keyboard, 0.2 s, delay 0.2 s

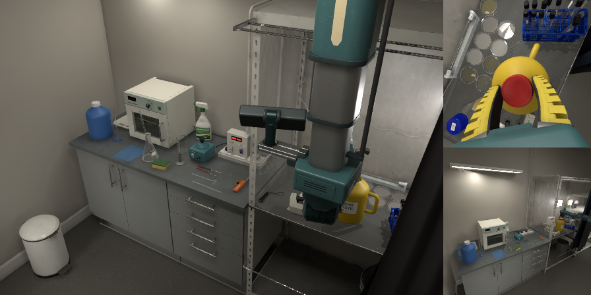R 629 1127 1603, 37 93 4, 10 1 -99, 58. Base. Camera 1369, -1 51 86, 100 1 0

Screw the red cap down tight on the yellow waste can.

> q8 z17
